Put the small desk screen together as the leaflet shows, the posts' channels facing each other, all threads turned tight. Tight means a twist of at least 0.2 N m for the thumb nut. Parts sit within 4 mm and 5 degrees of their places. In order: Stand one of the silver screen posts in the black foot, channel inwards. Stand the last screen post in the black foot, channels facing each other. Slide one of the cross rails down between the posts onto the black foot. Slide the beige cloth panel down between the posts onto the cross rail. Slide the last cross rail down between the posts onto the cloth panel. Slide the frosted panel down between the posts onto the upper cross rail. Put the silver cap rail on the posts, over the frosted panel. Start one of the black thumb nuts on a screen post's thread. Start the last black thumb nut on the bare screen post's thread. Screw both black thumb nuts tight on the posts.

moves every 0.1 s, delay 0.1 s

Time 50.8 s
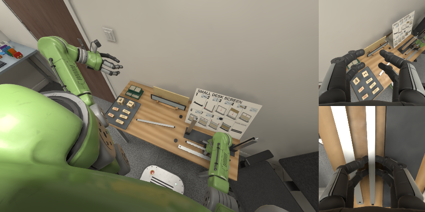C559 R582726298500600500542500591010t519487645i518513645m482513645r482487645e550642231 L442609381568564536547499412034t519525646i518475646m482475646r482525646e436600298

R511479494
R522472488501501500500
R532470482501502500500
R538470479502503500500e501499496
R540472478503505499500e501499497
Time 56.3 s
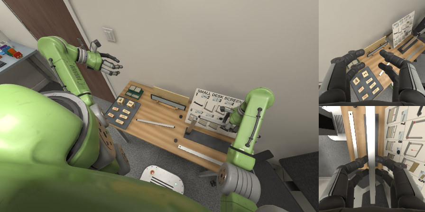C559 R590655315500600499539500592010t519487646i518513645m482513645r482487645e558617249 L442609381568564536547499412034t519525646i518475646m482475646r482525646e436601298

hold
hold
R500500499497500499500
R499501500493499498500
R499504500494499497500
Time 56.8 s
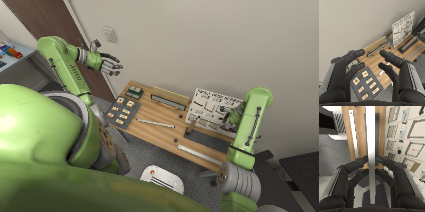C559 R590655315502600494538505592010t519487646i518513645m482513645r482487645e558615251 L442609381568564536547499412034t519525646i518475646m482475646r482525646e436601298

R500507499498500497500
R500507498
R499505498500500498500
R498504499
R497504500500500501500
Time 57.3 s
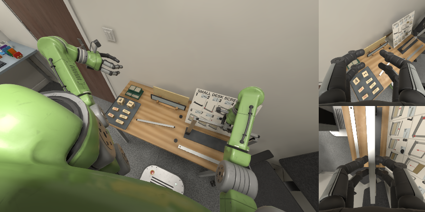C559 R589659315506600492539505592010t519487646i518513645m482513645r482487645e557618251 L442609381568564536547499412034t519525646i518475646m482475646r482525646e436601298

R498507500501500503500
R500510500502500504500
R501509499502500504500
R501509498502500503500
R502510497501500503500
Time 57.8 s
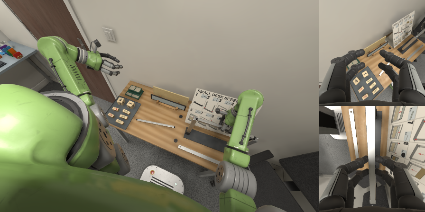C559 R589664315500600494538505592010t519487646i518513645m482513645r482487645e558620250 L442609381568564536547499412034t519525646i518475646m482475646r482525646e435601298

R502513497501500503500
R502517498
R502522499
R501528499
R500534498
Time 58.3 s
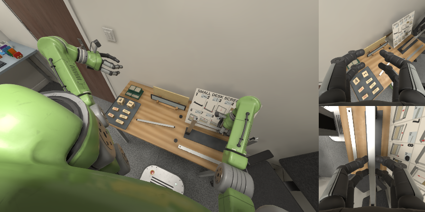C559 R589675315497600495538506592010t519487646i518513645m482513645r482487645e559626250 L442609381568564536547499412034t519525646i518475646m482475646r482525646e436601298

R500536498
R500537499501500500500
R500537499
R500536499
R500536499
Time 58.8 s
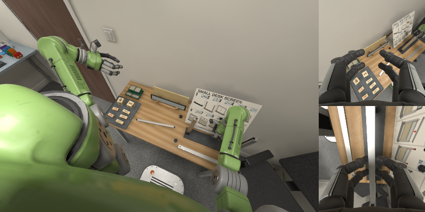C559 R589696315496600495538506592010t519487646i518513645m482513645r482487645e558632249 L442609381568564536547499412034t519525646i518475646m482475646r482525646e436601298

R500535499
R499531499
R499524499
R500516498
R500508499
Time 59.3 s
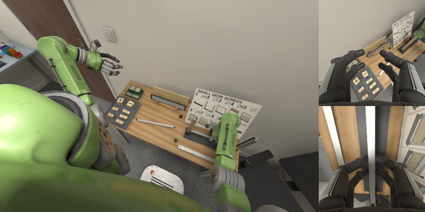C559 R589711315497600495538506592010t519487646i518513645m482513645r482487645e558635249 L442609381568564536547499412034t519525646i518475646m482475646r482525646e435601298

R500504499
R500503499
hold
hold
Ri500468481
hold
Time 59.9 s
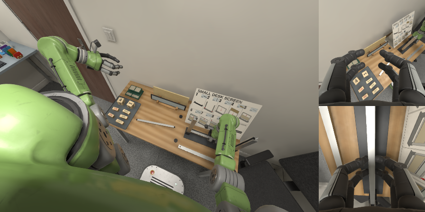C559 R589713316497600496538505592010t519487646i518513645m482512645r482487645e559636250 L442609381568564536547499412034t519525646i518475646m482475646r482525646e436601298

R500501498t500516493i500475487m500477489r500523489
Rt500505498i500491497m500492497r500509497
R500500498t500499500i500501500m500501500r500499500
Rt500499500
Rt500499500i500502500m500502500r500499500
Rt500498500i500502500m500502500r500499500
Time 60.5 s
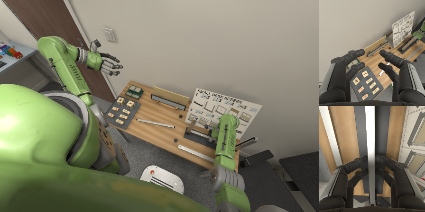C559 R589713315497600496538505592015t519485646i518515646m482515646r482484646e558636249 L442609381568564536547499412034t519525646i518475646m482475646r482525646e436601298

R501498499t500497500i500504500m500504500r500497500
R502488499
R503475498r500497500
R507463495500501500500t500498500i500502500m500502500
R512455493501502500500t500498500i500502501m500502501r500498500
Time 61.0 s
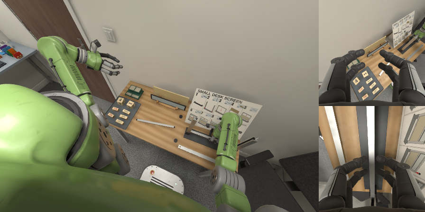C559 R590703314497600496539505592022t519481646i518519646m482519646r482481646e558634248 L442609381568564536547499412034t519525646i518475646m482475646r482525646e436601298

R516452491502503500500t500498500m500502501
R519451489502505500500
R520451488503507500500i500501500r500499500
R520451488505508499500
R521452486507510499500
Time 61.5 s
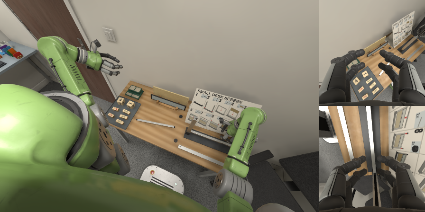C559 R601674309499600505550497587026t519479646i518521646m482520647r482480646e559628244 L442609381568564536547499412034t519525646i518475646m482475646r482525646e435601298

R522454484508513500500
R524457482509514500500
R524462480509515501500e503492490
R524467479510515501500
R524472479510515502500
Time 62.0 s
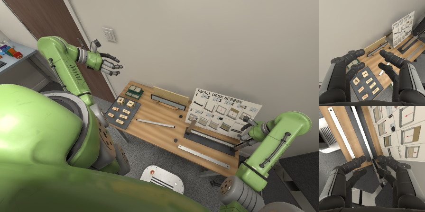C559 R612654300501598521569484570026t519479646i518521646m482520647r482479646e560622238 L442609381568564536547499412034t519525646i518475646m482475646r482525646e436601299

R523475478510515502500
R523478477511515503500
R522482476511515503500
R522484476511515504500
R522486476511514504500
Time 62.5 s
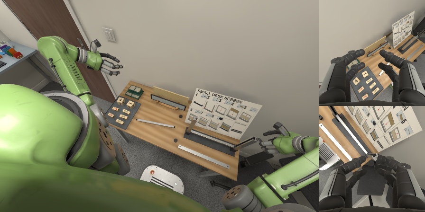C558 R625643289504591540587477543026t519479646i518521646m482520647r482479646e561619232 L442609381568564536547499412034t519525646i518475646m482475646r482525646e436601299

R522488476511514505500
R522490476511514505500
R522490476511513506500
R522490475511513507500e508498493
R522491474511513507500e509499493
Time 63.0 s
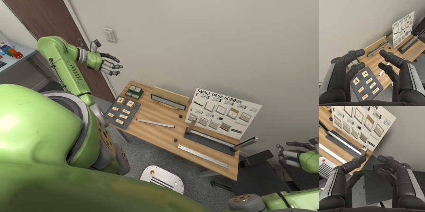C558 R637636276507581557597481515026t519479646i518521646m482520647r482479646e563617227 L442609381568564536547499412034t519525646i518475646m482475646r482525646e435601299

R523492474512512507500e511499492
R524495473512512507500
R524502473511511508500
R522509475511510508500
R514517484509509507500
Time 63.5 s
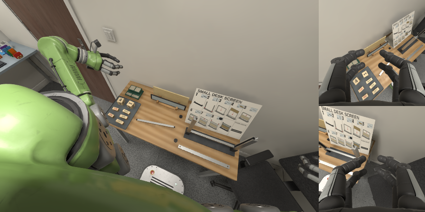C558 R649636263510568572599495491026t519479646i518521646m482520647r482479646e570617223 L442609381568564536547499412034t519525646i518475646m482475646r482525646e435601299

R505521493507507505500
R500515498504504503500
hold
hold
hold
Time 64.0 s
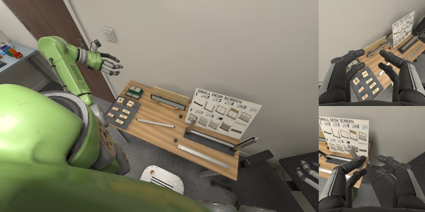C558 R651642261512564576599501484026t519479646i518521646m482520647r482479646e569619222 L442609381568564536547499412034t519525646i518475646m482475646r482525646e435601299

hold
hold
B502500500
B510500500
B521499500
B532498500
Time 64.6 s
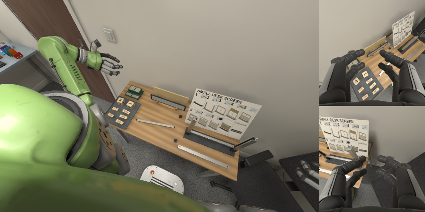C558 R651641262512563576599501484026t519479646i518521646m482520647r482479646e571620225 L442609382568564536547500412034t519525646i518475646m482475646r482525646e437601302

R503502506499500500500 B541498500
B548498500
B551498500
B552497500
B551497500
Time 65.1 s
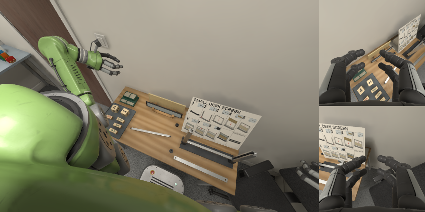C559 R650642261512564576599501484026t519479646i518521646m482520647r482479646e570619224 L442609381568564536547499412034t519525646i518475646m482475646r482525646e436601301

B547498500
B541498500
B533498500
B524499500
B513500500
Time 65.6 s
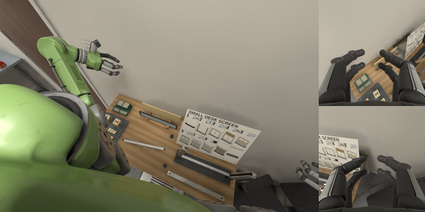C559 R650642261512564576599501484026t519479646i518521646m482520647r482479646e568619221 L442609380568564536547499412034t519525646i518475646m482475646r482525646e435601298

hold
hold
hold
hold
hold
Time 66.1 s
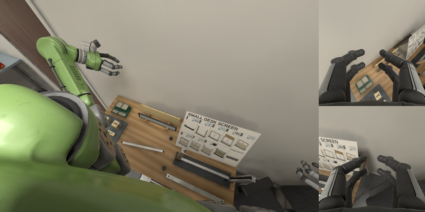C558 R651641262512564576599500484026t519479646i518521646m482520647r482479646e569620223 L442609381568564536547500412034t519525646i518475646m482475646r482525646e436601300

hold
hold
hold
hold
hold
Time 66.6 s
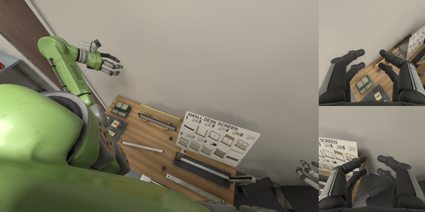C559 R651642261512564576599501484026t519479646i518521646m482520647r482479646e569619221 L442609381568564536547499412034t519525646i518475646m482475646r482525646e435601298

L506508496500502501500t500495500i500505500m500505500r500495500
R500500500 L515519496500504502500
L523530495500507503500t500498500i500501500m500501500r500499500
L527536492500510504500t500495499i500508498m500508498r500492498
L529539491500512504500t500499500i500501500m500501500r500499500
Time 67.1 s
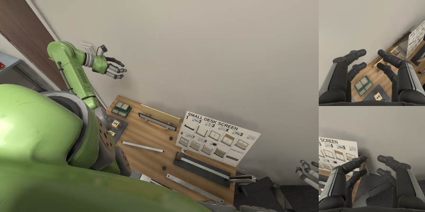C558 R651642262512564576599501484026t519479646i518521646m482520647r482479646e569620222 L450619379568567530540501408026t519521646i518479646m482479646r482521646e440607296

L529539491500513505500t500496499i500506499m500506499r500494499
L529539490500514505500t500501501i500498501m500498501r500502501
L529540490499516504500
L529540492499516504500
L530540492500516504500
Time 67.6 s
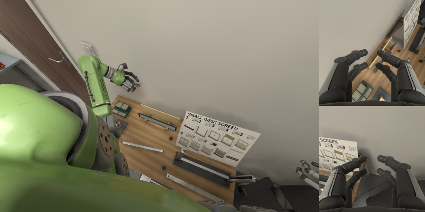C558 R651642262512564576599501484026t519479646i518521646m482520647r482479646e569620222 L466641374568573511514503401022t519519647i518481646m482481646r482519646e446615296

L530540491500516503500
L529540491500516503500
L529540491500516502500
L530539491500515501500
L529540491499515501500
